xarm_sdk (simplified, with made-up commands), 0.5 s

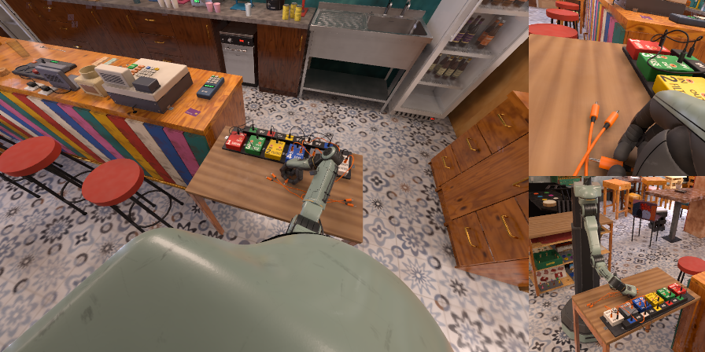R 537 241 0, -41 5 -91, 13 99 0, 0, tips 22 43 128, 24 68 130, 8 53 78, -14 50 70. Base. Head 38 57. Camera 86 43 772, 44 34 -84, 61 -79 0
arm.set_servo_cartesian([537.5, 241.5, 0.0, -179.9, -24.2, 172.3])
arm.set_gripper_position(0)
arm.move_thumb(22.5, 43.3, 128.4)
arm.move_index(24.5, 68.1, 130.3)
arm.move_middle(8.1, 52.6, 78.3)
arm.move_ring(-13.5, 49.6, 70.2)
base.move(0.0, 0.0, 0.0)
head.move(37.5, 56.6)

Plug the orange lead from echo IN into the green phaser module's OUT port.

arm.set_servo_cartesian([550.2, 273.3, 41.2, -180.9, -12.5, 171.5])
arm.set_gripper_position(3)
arm.move_thumb(22.8, 50.3, 125.2)
arm.move_index(25.5, 61.2, 127.0)
arm.move_middle(8.1, 53.6, 76.3)
arm.move_ring(-13.5, 52.3, 67.6)
head.move(37.4, 56.6)
